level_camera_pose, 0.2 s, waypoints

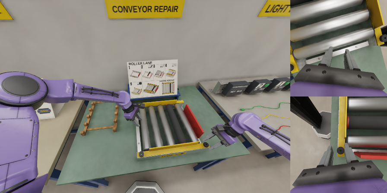R 353 560 210, -44 89 -12, -32 -3 95, 38. L -42 559 348, 39 91 -11, -33 3 -94, 38. Base. Camera 685, 0 69 73, 100 0 0
R588640302456589488468497595038 L489640337539591489467503406038 B500500500

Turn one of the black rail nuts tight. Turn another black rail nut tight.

R589640302473594480435497576038 L492640318520597486439502421038
